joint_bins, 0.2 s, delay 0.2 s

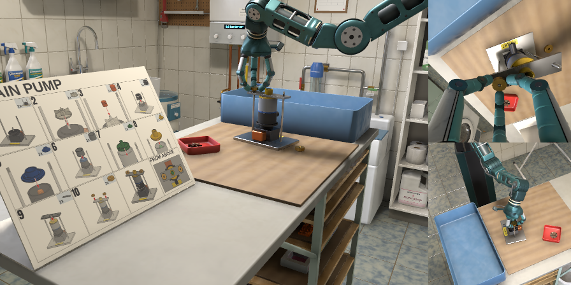R joints -25 47 67 -37 -97 -119, 605 170 177, -1 0 -100, -69 73 1, 29, tips 0 -23 152, 20 12 152, -20 11 152. Torso joints 811. Base. Camera -196 1160 371, 67 -68 -29, -71 -70 2

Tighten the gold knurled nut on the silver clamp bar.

137 120 144 178 143 56 19 128 130 128 126 128 127 130 127 128 128 128 128 128
